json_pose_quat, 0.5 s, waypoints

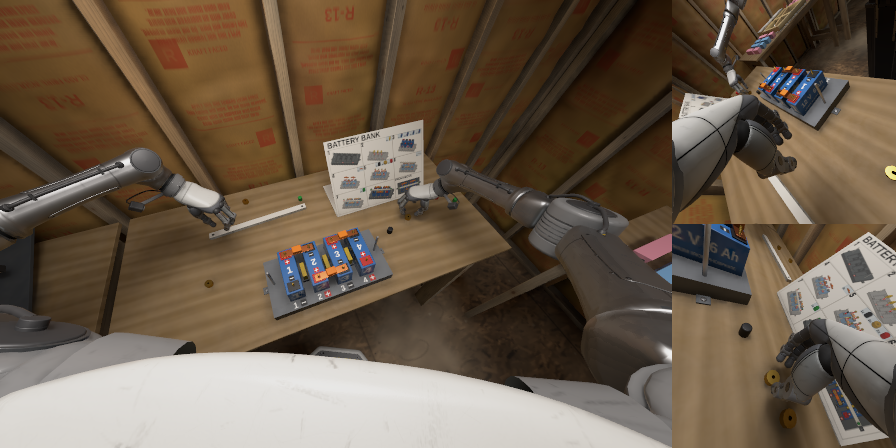R 707 -238 47, 0 0 -100, 26 96 0, 33, tips 14 26 134, 26 75 135, 7 75 136, -11 44 71. L 485 401 193, 0 0 -100, -3 100 0, 28, tips 15 -28 135, 26 -73 135, 6 -72 135, -11 -43 71. Base. Head 5 55. Camera 129 8 761, 57 5 -82, 9 -100 0
{"right": {"position": [0.707, -0.238, 0.047], "rotation": [0.000, 0.133, 0.991, 0.000], "gripper": 0.033, "thumb": [0.014, 0.026, 0.134], "index": [0.026, 0.075, 0.135], "middle": [0.007, 0.075, 0.136], "ring": [-0.011, 0.044, 0.071]}, "left": {"position": [0.485, 0.401, 0.193], "rotation": [0.001, 0.015, -1.000, 0.001], "gripper": 0.028, "thumb": [0.015, -0.028, 0.135], "index": [0.026, -0.073, 0.135], "middle": [0.006, -0.072, 0.135], "ring": [-0.011, -0.043, 0.071]}, "base": [0.000, 0.000, 0.000], "head": [0.093, 0.961]}

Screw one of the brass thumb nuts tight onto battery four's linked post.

{"right": {"position": [0.707, -0.238, 0.025], "rotation": [0.001, 0.128, 0.992, -0.002], "gripper": 0.034, "thumb": [0.015, 0.026, 0.134], "middle": [0.007, 0.074, 0.135], "ring": [-0.011, 0.044, 0.070]}, "left": {"gripper": 0.029, "thumb": [0.015, -0.028, 0.134]}, "head": [0.095, 0.961]}
